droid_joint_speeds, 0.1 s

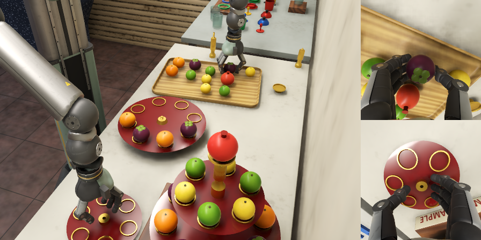R joints 79 30 -123 57 -51 11 31, 604 -331 846, 0 0 -100, -5 100 0, 43, tips 0 -32 145, 23 29 146, 0 29 146, -23 29 146. L joints 74 72 -123 89 -41 -4 -25, 381 513 825, 1 -1 -100, 67 74 0, 43, tips 0 31 145, 23 -28 146, 0 -30 147, -23 -28 146. Torso joints 887. Base. Camera 1129 -557 1585, -55 55 -63, 71 70 0

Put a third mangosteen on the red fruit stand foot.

[0.00, 0.00, 0.00, -0.01, 0.00, 0.00, 0.00, 0.66, 0.000, 0.000, 0.000, 0.000, 0.000, 0.000, 0.000, 0.000, 0.000, 0.000, 0.000, 0.000, 0.25, 0.21, 0.15, 0.51, -0.41, -0.23, 0.18, 0.79, 0.000, 0.000, 0.000, 0.000, 0.016, 0.002, 0.000, 0.016, -0.001, 0.000, 0.017, 0.000, -0.001, 0.000, 0.000, 0.00]
